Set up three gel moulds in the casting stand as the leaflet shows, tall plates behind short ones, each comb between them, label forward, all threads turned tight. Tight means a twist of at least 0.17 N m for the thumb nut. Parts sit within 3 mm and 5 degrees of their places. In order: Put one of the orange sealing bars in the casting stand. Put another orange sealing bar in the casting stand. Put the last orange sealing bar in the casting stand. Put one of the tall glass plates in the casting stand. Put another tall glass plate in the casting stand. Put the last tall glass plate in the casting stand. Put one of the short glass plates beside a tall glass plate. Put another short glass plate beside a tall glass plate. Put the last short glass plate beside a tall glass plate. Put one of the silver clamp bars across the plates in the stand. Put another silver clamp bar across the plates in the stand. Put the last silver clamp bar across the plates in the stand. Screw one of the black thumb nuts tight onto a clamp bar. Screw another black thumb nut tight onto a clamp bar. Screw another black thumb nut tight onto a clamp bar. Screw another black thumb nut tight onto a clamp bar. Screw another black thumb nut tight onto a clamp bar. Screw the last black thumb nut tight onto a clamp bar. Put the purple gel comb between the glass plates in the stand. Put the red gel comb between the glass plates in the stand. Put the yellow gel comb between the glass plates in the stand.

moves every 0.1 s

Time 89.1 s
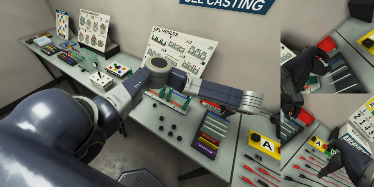C549 R637605261500600500560500580096t515488623i521606624m504606625r487607622l472604602e610594174 L607625323500600500439500421014t515468624i523439625m506439625r490459566l479461559e515565329 E537549

hold
hold
hold
hold
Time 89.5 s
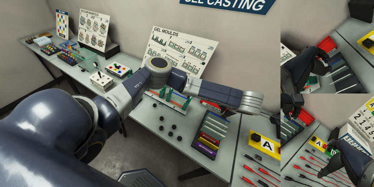C549 R637605261500600500560500580096t515488623i521606624m504606625r487607622l472604602e610594174 L607625323500600500439500421014t515468624i523439625m506439625r490459566l479461559e516565329 E537549

hold
L498499501
hold
hold
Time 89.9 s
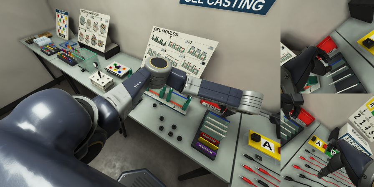C549 R637605261500600500560500580096t515488623i521606624m504606625r487607622l472604602e610594174 L607625324501600500439500421014t515468624i523439625m506439625r490459566l479461559e515565329 E537549

hold
L499507502500500501500
L500515503
L500518502
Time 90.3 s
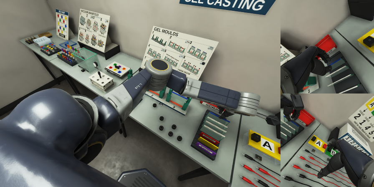C549 R637605261500600500560500580096t515488623i521606624m504606625r487607622l472604602e610594174 L607630325499600500439500421014t515468624i523439625m506439625r490459566l479461559e516567329 E537549

L499516501500499500500t500495500i500504500m500504500e502506497
L498512501m500505500
L498509500t500494500i500505500m500505500
Lt500495500i500505500m500505500
